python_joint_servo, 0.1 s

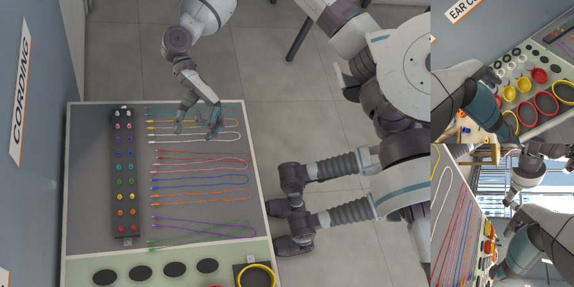R joints 140 57 -113 111 -7 55 25, 628 -59 139, 28 82 -51, -88 43 21, 47, tips 21 8 153, 23 97 145, 9 54 93. L joints 5 69 76 133 89 -100 22, 435 517 253, 0 0 -100, -100 0 0, 119, tips 21 14 152, 30 -130 154, 6 -130 154. Torso joints 281. Base. Camera 805 437 1068, -22 -44 -87, -98 11 19
right.servo_j([2.450, 0.997, -1.978, 1.931, -0.128, 0.961, 0.430])
right.gripper.move(0.047)
right.move_thumb(0.021, 0.008, 0.153)
right.move_index(0.023, 0.097, 0.145)
right.move_middle(0.009, 0.054, 0.093)
left.servo_j([0.088, 1.200, 1.329, 2.315, 1.548, -1.748, 0.388])
left.gripper.move(0.119)
left.move_thumb(0.021, 0.014, 0.152)
left.move_index(0.030, -0.130, 0.154)
left.move_middle(0.006, -0.130, 0.154)
torso.move(0.281)
base.move(0.000, 0.000, 0.000)

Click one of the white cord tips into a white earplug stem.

right.servo_j([2.519, 0.840, -2.023, 1.781, -0.248, 1.220, 0.517])
right.gripper.move(0.034)
right.move_thumb(0.022, 0.019, 0.140)
right.move_index(0.024, 0.088, 0.135)
